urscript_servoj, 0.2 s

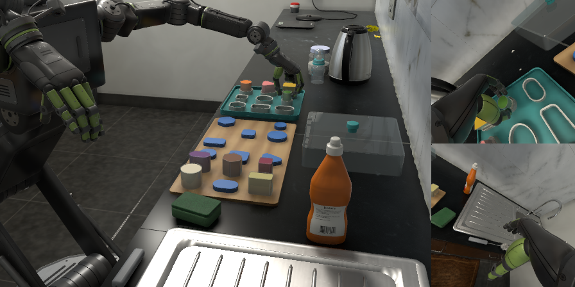R joints 76 67 -40 114 75 -98 37, 452 -329 290, 0 0 -100, 100 0 0, 96, tips 15 -12 123, 21 106 124, 4 106 125, -13 107 122, -28 104 102. L joints 49 86 -61 77 84 -41 10, 459 618 50, 0 0 -100, -96 -27 0, 31, tips 14 -24 124, 23 -70 125, 6 -71 125, -10 -41 60, -22 -39 55. Torso joints 389. Base. Camera 1033 -844 602, -46 78 -43, 87 50 -1
servoj([1.3342, 1.1709, -0.6995, 1.9857, 1.3025, -1.7183, 0.6538]) # right
rq_move(0) # right
set_thumb([0.015, -0.012, 0.123]) # right
set_index([0.021, 0.106, 0.124]) # right
set_middle([0.004, 0.106, 0.125]) # right
set_ring([-0.013, 0.107, 0.122]) # right
set_little([-0.028, 0.104, 0.102]) # right
servoj([0.8527, 1.5066, -1.0674, 1.3509, 1.4684, -0.7129, 0.1659]) # left
rq_move(172) # left
set_thumb([0.014, -0.024, 0.124]) # left
set_index([0.023, -0.070, 0.125]) # left
set_middle([0.006, -0.071, 0.125]) # left
set_ring([-0.010, -0.041, 0.060]) # left
set_little([-0.022, -0.039, 0.055]) # left
set_torso([0.389])
set_base([0.000, 0.000, 0.0000])

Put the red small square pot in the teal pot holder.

servoj([0.8586, 1.5101, -1.0622, 1.3541, 1.4688, -0.7243, 0.1647]) # left
rq_move(171) # left
set_thumb([0.015, -0.024, 0.124]) # left
set_index([0.023, -0.069, 0.125]) # left
set_middle([0.006, -0.070, 0.125]) # left
set_ring([-0.010, -0.041, 0.062]) # left
set_little([-0.021, -0.039, 0.057]) # left
set_base([0.000, 0.000, -0.0002])
